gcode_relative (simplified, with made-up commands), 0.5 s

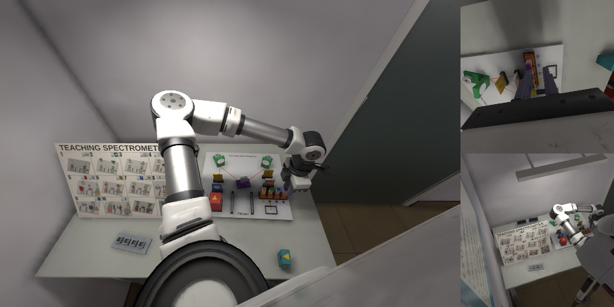R 464 -335 111, -1 2 -100, -96 28 2, 23. Base. Head -20 48. Camera 244 -27 654, 63 -23 -74, -34 -94 0

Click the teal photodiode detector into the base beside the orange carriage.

G91 G1 X-60.1 Y39.3 Z2.2 A8.4 B-2.6 C29.3 S42.9
